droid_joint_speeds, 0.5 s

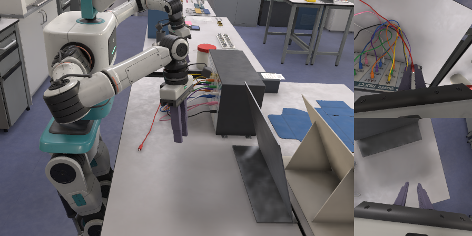R joints 120 79 -100 115 -83 102 -120, 390 -399 1072, 12 -6 -99, -42 -91 0, 30. L joints 114 59 -97 120 90 -94 -95, 443 279 1066, 27 13 -95, -43 90 0, 11. Torso joints 383. Base. Camera 323 -1235 1593, 6 87 -48, 100 -3 5

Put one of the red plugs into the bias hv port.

[0.00, 0.00, 0.00, 0.00, 0.00, 0.00, 0.00, 0.77, -0.24, 0.14, 0.02, -0.60, -0.05, 0.37, -1.47, 1.00, 0.000, 0.000, 0.000, 0.000]
